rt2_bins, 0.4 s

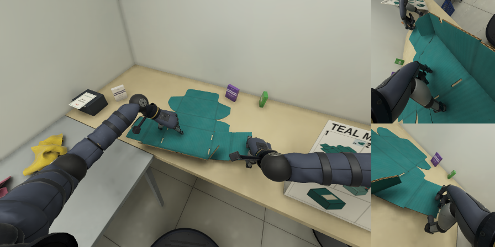R 462 -206 53, 16 -1 -99, 98 -10 16, 29, tips 16 16 107, 16 77 108, 6 44 74, -10 40 66, -21 39 60. L 583 124 15, 29 -6 -95, 16 99 -1, 67, tips 16 10 123, 15 -99 125, 6 -44 74, -10 -40 66, -21 -39 60. Base. Head 6 49. Camera 123 7 604, 65 7 -75, 10 -99 0

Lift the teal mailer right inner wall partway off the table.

0 131 141 153 127 121 138 182 128 128 128 128 128 128 128 128 128 128 128 128 128 128 128 128 128 128 128 128 128 119 128 128 128 128 128 128 128 128 128 128 128 128 128 128 128 128 128 128 128 128
